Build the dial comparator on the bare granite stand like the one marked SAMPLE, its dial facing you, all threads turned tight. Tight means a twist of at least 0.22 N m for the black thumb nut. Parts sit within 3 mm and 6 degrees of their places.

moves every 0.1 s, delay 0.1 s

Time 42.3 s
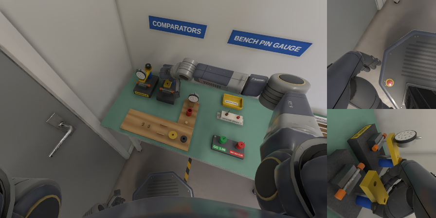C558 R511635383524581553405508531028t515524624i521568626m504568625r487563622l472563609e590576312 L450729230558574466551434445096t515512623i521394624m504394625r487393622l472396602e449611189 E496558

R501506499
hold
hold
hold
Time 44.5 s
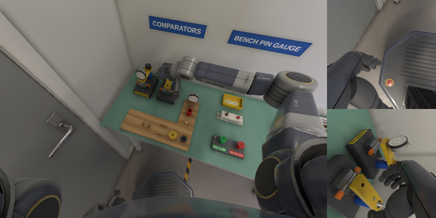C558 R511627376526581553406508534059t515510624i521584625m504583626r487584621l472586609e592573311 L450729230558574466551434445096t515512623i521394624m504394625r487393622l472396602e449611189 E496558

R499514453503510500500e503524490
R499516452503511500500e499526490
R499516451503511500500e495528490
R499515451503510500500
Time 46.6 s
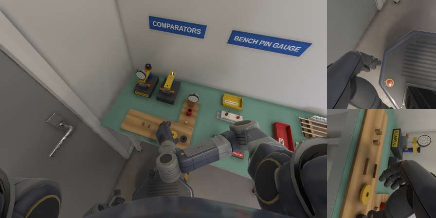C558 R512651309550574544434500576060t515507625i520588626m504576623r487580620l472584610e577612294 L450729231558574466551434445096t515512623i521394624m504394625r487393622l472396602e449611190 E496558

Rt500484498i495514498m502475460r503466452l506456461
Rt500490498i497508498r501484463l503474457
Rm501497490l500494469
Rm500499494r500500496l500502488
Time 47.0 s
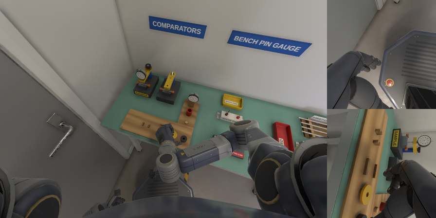C558 R512651309550574544434500575070t515489623i515604624m506544581r490540574l479537574e577612294 L450729231558574466551434445096t515512623i521394624m504394625r487393622l472396602e449611190 E496558

Rm500500495r501500498l500501496
Rr501500498l501500498
Rr500501496l501500498
hold
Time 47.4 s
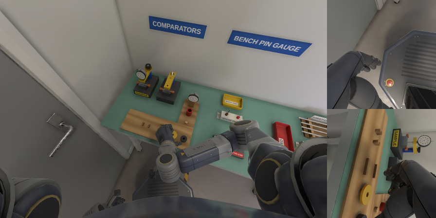C558 R512651309550574544434500575072t515488623i515606624m506543574r490539569l479539561e577612294 L450729231558574466551434445096t515512623i521394624m504394625r487393622l472396602e449611190 E496558

hold
hold
R503511503t500508502i500497501
R505520505t500517502i500489502
R506519505t500516501i500489501
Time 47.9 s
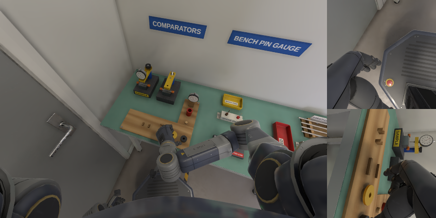C558 R513655310551574544434500576067t515492624i515604624m506543574r490540566l479539560e577612294 L450729231558574466551434445096t515512623i521394624m504394625r487393622l472396602e449611190 E496558

R505514504t500511500i500487500
R503508502t500510500i500489500
Rt500513500i500487500
Rt500513500i500487500
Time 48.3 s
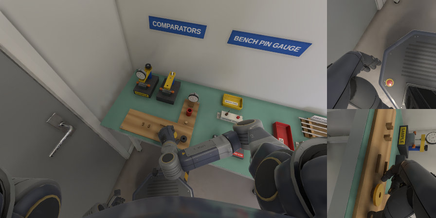C558 R514660311550574544434500575041t515509625i515587625m506543574r490540566l479539560e579611294 L450729231558574466551434445096t515512623i521394624m504394625r487393622l472396602e449611190 E496558

Rt500510500i500488500
R500499499t500504500
Rt500502499m500500499r500500499l500500499
Rt501507498i501492498m500500497r500500497l500500497
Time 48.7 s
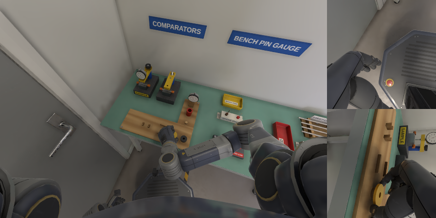C558 R514660311550574544434500575024t515520625i515574626m506543574r490540566l479539560e579611294 L450729231558574466551434445096t515512623i521394624m504394625r487393622l472396602e449611190 E496558

Rt501511498i501488498m500500497
Ri501489498m500500497r500500497l501500497
Rt500512498i501488498m500500497r500500497l501501497
R500498500t500513498i501488498m500500497
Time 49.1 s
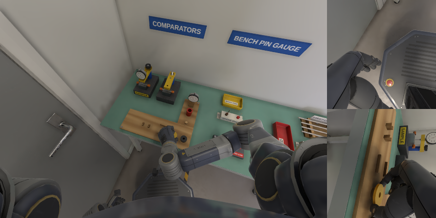C558 R514660311550574544434500575022t516521624i515572625m506543570r490540563l479539556e579611294 L450729231558574466551434445096t515512623i521394624m504394625r487393622l472396602e449611190 E496558

R500488500m500500497r500500497l500500498
R500477503m500500497l500500498
R501473516500497500500i501487497m500500497r500501497l500500498e506487511
R501473529500494500500e513479516
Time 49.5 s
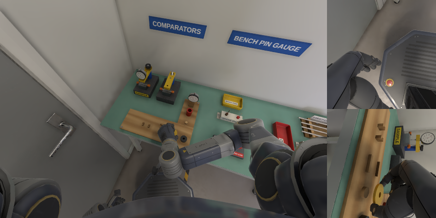C558 R514653313550575544434500575021t515522624i515573625m506544566r490540559l479540553e580611294 L450729231558574466551434445096t515512623i521394624m504394625r487393622l472396602e449611190 E496558

R502475540500493500500m500501497r500501498l500501498e519475514
R502478546500492500500e521472512
R502479547500491500500e521471511
R502479547501491500500m500501499r499501499l500501499e519471509
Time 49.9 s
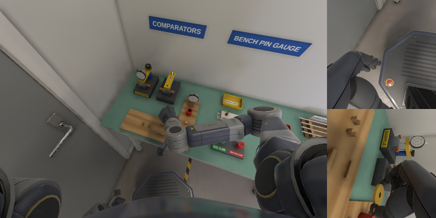C558 R514643332545574549426500567022t515521624i515572625m506544563r490541557l478541551e587600301 L450729230558574466551434445096t515512623i521394624m504394625r487393622l472396602e449611190 E496558

R502479547501491501500e517470508
R501479547500491501500
R501479547500491500500r500502499
R502479547500491500500
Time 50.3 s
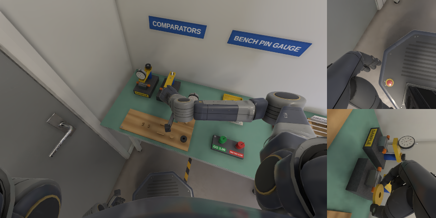C558 R515634353538574555417500556022t515521624i515572625m506545563r490542556l478542551e594587305 L450729231558574466551434445096t515512623i521394624m504394625r487393622l472396602e449611190 E496558

R502480546500491500500e506470508
R502480546501491501500e503468509
R501479546501491501500
R501480546500491500500
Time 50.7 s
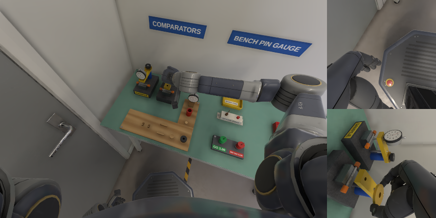C558 R515625375530574560410500544022t515521624i515572625m506545563r490543556l478542551e596573309 L450729230558574466551434445096t515512623i521394624m504394625r487393622l472396602e449611190 E496558

R501489544500491500500
R501500538500492501500
R501513523
R501521508501499500500e494511502
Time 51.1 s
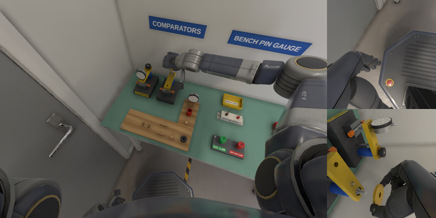C558 R515622394522575563406500534022t515521624i515572625m506545563r490543556l478542551e593563313 L450729230558574466551434445096t515512623i521394624m504394625r487393622l472396602e449611189 E496558

R500517500
hold
hold
Rt499513497
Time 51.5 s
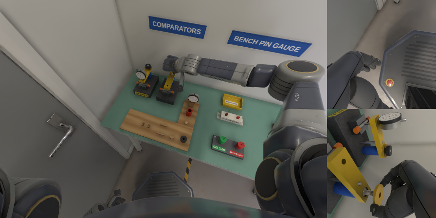C558 R515628395522574563406500533023t515521624i515572625m506545563r490543556l478542551e591566314 L450729230558574466551434445096t515512623i521394624m504394625r487393622l472396602e449611190 E496558

R501500498
R501502499498500500500
R500503500497500501500
R499505500
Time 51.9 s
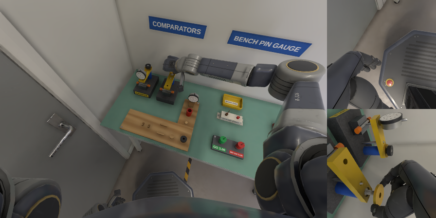C558 R515629395522576562406500533022t514521624i515572625m506545563r490543556l478542551e591566314 L450729230558574466551434445096t515512623i521394624m504394625r487393622l472396602e449611190 E496558

R500507499
R500509498
R500509498
R500508499
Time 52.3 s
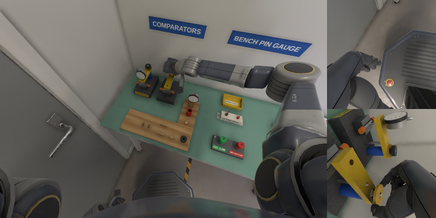C558 R515632394521576561406500533022t514522624i515572625m506545563r490543556l478542551e590567314 L450729230558574466551434445096t515512623i521394624m504394625r487393622l472396602e449611190 E496558

R500506499
R500503499
hold
hold
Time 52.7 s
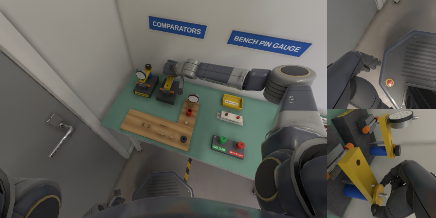C558 R515635395522576561406500533022t514522624i515572625m506545563r490543556l478542551e590570314 L450729230558574466551434445096t515512623i521394624m504394625r487393622l472396602e449611190 E496558

Rt501509498i502490498
Rt500503500i500497500
Rt500499500i500501500
Rt500498500i500502500
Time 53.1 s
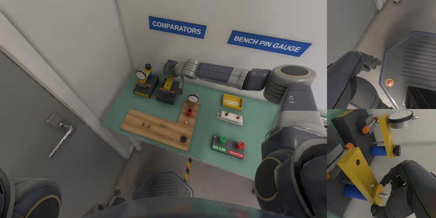C558 R515635395522576561406500533024t514521624i515573625m506545563r490543556l478542551e590570314 L450729230558574466551434445096t515512623i521394624m504394625r487393622l472396602e449611190 E496558

Rt500497500i500503500
Rt500496500i500504500
Rt501489500i500511500m500499505r500498504l500499504
Rt501483500i500517500m500498507r500499503l500499503
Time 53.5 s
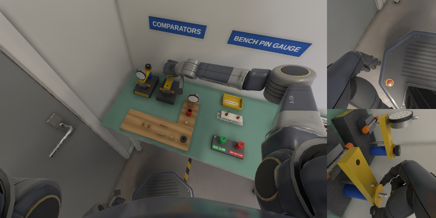C558 R515635395522576561406500533030t514517624i515577625m506545563r490543556l478542551e590570314 L450729230558574466551434445096t515512623i521394624m504394625r487393622l472396602e449611190 E496558

Rm500498507r500498506l501498505
R500500499m500500506r500499504l500500503
Rm500500505r500500504l500501503
Rr500500502l500500503
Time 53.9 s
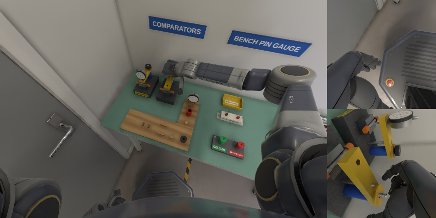C558 R515635395522576561406500533052t515501624i515593625m506543572r490541562l478540556e590570314 L450729230558574466551434445096t515512623i521394624m504394625r487393622l472396602e449611190 E496558

R500497498r500500502
R499489495r500500502
R498480491499500500500r500500502
R500476484498500500500r500499501
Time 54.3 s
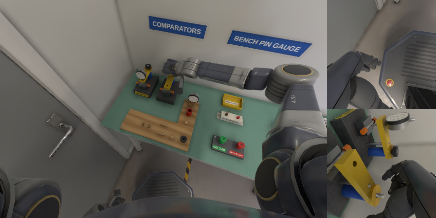C558 R515632393521576561406500533053t515501624i515593625m506543574r490541565l478540559e590569313 L450729230558574466551434445096t515512623i521394624m504394625r487393622l472396602e449611190 E496558

R503477478496501501500r500499501l501499501e513480495
R505490468493501503500e517486491
R507504459491501504500e521498486
R508510455490502504500e520504485
